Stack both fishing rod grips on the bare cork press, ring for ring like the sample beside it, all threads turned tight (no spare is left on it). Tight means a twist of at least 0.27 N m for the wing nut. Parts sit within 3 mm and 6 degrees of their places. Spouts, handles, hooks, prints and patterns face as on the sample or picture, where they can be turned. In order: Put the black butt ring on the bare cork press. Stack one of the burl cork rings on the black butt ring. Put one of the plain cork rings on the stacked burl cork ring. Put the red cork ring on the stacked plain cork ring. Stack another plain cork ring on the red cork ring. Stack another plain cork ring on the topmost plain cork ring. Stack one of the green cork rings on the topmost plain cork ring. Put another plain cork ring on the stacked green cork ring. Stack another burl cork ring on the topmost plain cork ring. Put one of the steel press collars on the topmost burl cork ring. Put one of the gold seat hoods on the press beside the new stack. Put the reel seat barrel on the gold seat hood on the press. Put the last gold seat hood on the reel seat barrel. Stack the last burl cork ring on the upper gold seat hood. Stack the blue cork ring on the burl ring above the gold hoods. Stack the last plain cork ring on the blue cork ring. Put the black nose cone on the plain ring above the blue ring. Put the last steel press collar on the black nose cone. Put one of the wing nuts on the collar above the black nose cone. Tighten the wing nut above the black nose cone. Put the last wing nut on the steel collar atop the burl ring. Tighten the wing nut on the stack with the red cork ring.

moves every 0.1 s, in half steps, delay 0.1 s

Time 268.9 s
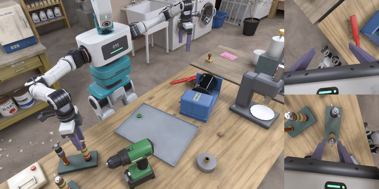C540 R416673373500600500486500599044e366626422 L557654554500600500522500402128e537618620

R546492479500464500500
R534498476500464500500
R516500472498464501500
R500500468497462499500
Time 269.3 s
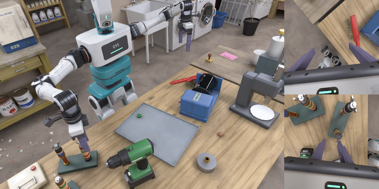C540 R425672368500600501459499591044e376624420 L557654554500600500522500402128e537618620

R486500471499462498500
R475502474500464500500
R468502485498464501500
R468500498498464501500
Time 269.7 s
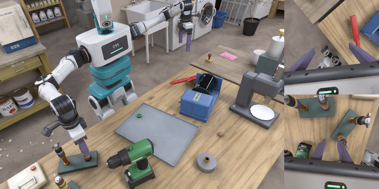C540 R421672362500600501435499576044e377624420 L557654554500600500522500402128e537618620

R471500514498462501500
R479500526500462500500
R490500539500464500500e458500507
R503500547500464500500
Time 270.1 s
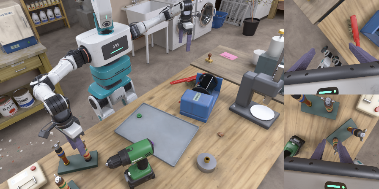C540 R416672366500600500416500554043e368625422 L557654554500600500522500402128e537618620

R514500550502464499500
R524500549502464499500
R533500538500464500500
R535500524500464500500
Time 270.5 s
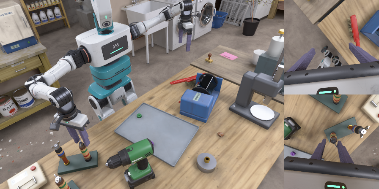C540 R420672376500600500404500529044e364625423 L557654554500600500522500402128e537618620

R537500509502462499500
R534500493502464499500
R524500477500464500500
R515500468500464500500
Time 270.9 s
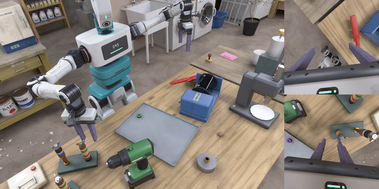C540 R427672377500600500400500501044e370625421 L557654554500600500522500402128e537618620

R502500466500464500500
R491500465499462498500
R479502475499462498500
R469500489498464501500
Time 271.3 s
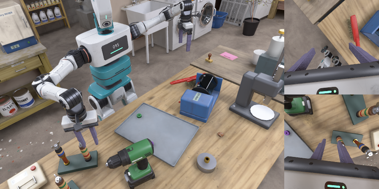C540 R427672371500600501403500476044e375624421 L557654554500600500522500402128e537618620

R461500504498464501500
R460500519498464501500
R462502533500464500500
R467500542500464500500
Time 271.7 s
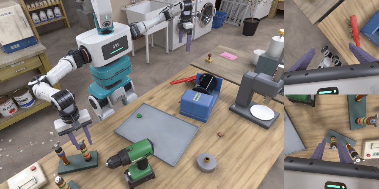C540 R419672372500600499415500447043e365626423 L557654554500600500522500402128e537618620

R477500547500464500500
R490500547503464501500
R504500539503462501500
R517500528502462499500
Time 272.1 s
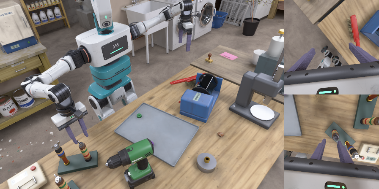C540 R414672382500600500433500426044e357627425 L557654554500600500522500402128e537618620

R528500516502464499500
R535500503500464500500
R534500489500464500500e529486491
R531500479500464500500e534486489
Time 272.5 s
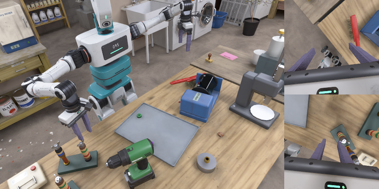C540 R420672384500600500457500410044e361626424 L557654554500600500522500402128e537618620

R518498471500464500500
R500502468500464500500
R484502470499464498500
R470500472499462498500
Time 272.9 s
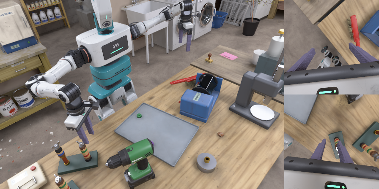C540 R423672379500600501480501402043e366625422 L557654554500600500522500402128e537618620

R456500481498462501500
R448500489498464501500
R446500501500464500500
R450500508500466500500
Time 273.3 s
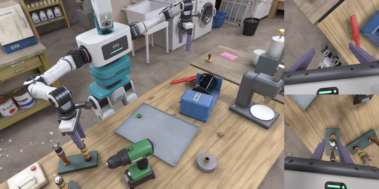C540 R413672375500600500512500401044e359626424 L557654554500600500522500402128e537618620

R471500507500480500500
hold
R501500502501498502500
hold
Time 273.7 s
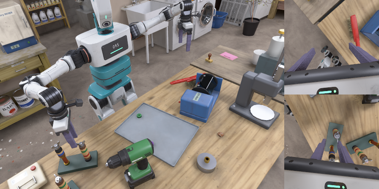C540 R408672376501600500524500403044e356627426 L557654554500600500522500402128e537618620

hold
hold
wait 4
R492500513500484500500
R485500526500468500500
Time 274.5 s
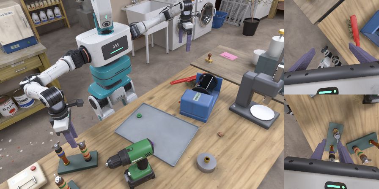C540 R408672376500600500525500403044e356626426 L557654554500600500522500402128e537618620

R491500532500464500500
R506500532500464500500
R521500527500464500500
R530498520502466499500
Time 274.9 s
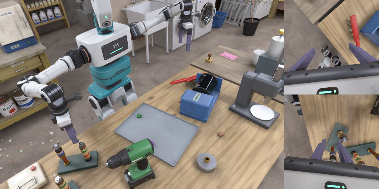C540 R407672383500600500552500414044e352628428 L557654554500600500522500402128e537618620

R522482510502478499500
R509470495
R510476472
R516490453
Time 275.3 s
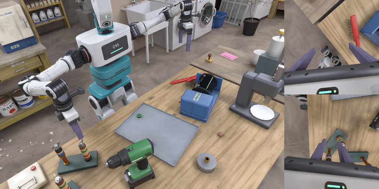C540 R411668383500600500563500422044e356626426 L557654554500600500522500402128e537618620

R519498448
R517500457
R509500476498500501500
hold
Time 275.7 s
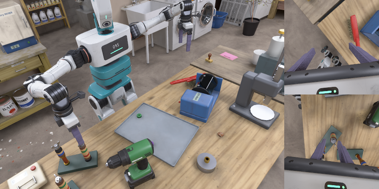C540 R415667374500600501562501422044e364625423 L557654554500600500522500402128e537618620

R499500498
hold
R500502500500498500500
R500508500500488500500
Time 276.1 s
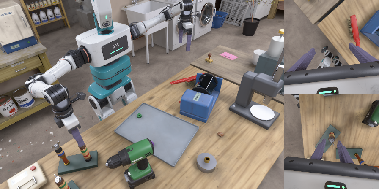C540 R415667373500600500563500422044e365624423 L557654554500600500522500402128e537618620

R500514500500478500500
R500518500500474500500
R500518500500472500500
R500516500500472500500
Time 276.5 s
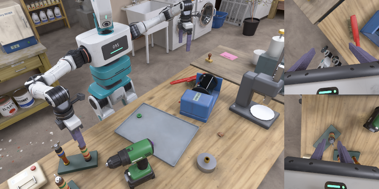C540 R415670373500600500575500433044e364626423 L557654554500600500522500402128e537618620

R500514500500476500500
R500510500500486500500
hold
hold
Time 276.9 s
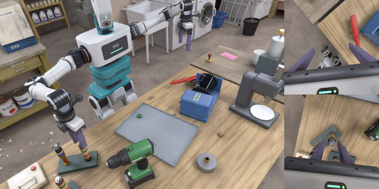C540 R415673373500600500583500445044e363626423 L557654554500600500522500402128e537618620

R500498500499500498466
hold
hold
hold
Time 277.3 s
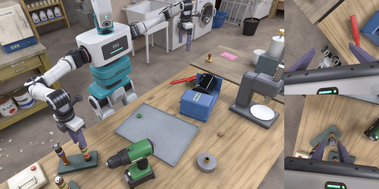C540 R415673373501600500584500445031e363627423 L557654554500600500522500402128e537618620

R500500500501500502500
hold
R500500500500508500496e500492500
R500500500500544500505
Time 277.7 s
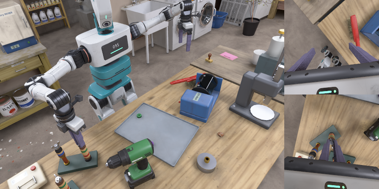C540 R415673373500600500583500444014e363626423 L557654554500600500522500402128e537618620

R500500500500582500500
R500500500500600500500
R500500500500602500500
R500500500500602500500
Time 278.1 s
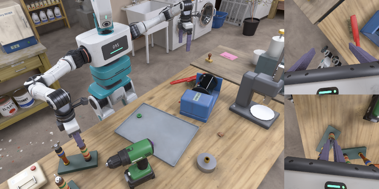C540 R415673373500600500536500407014e363626423 L557654554500600500522500402128e537618620

R502500499500604500500
R501500497500604500500
R501500497500604500500
R501500497500604500500e497494503
